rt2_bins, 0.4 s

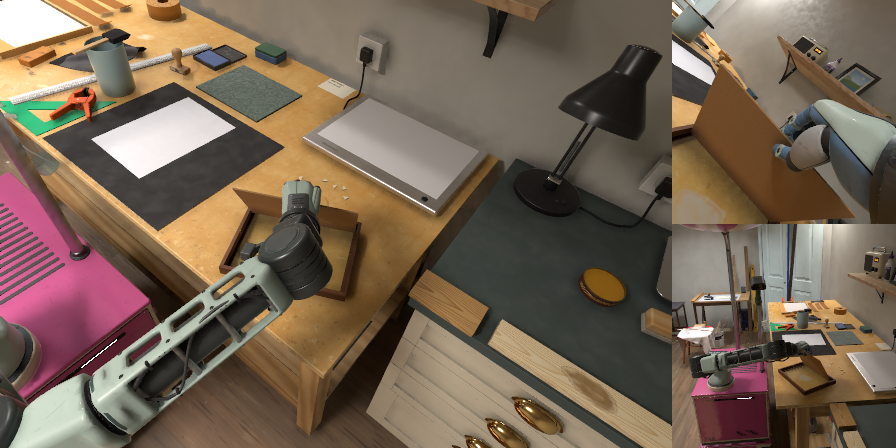R 688 465 1046, -31 50 -81, -57 59 58, 0, tips 14 39 101, 17 49 105, 3 46 104, -10 44 102, -22 45 92. Camera 1025 67 1586, -35 57 -75, 79 61 9

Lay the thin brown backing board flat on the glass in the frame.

0 145 92 88 135 109 112 255 129 130 126 128 128 128 128 129 128 128 127 127 128 128 128
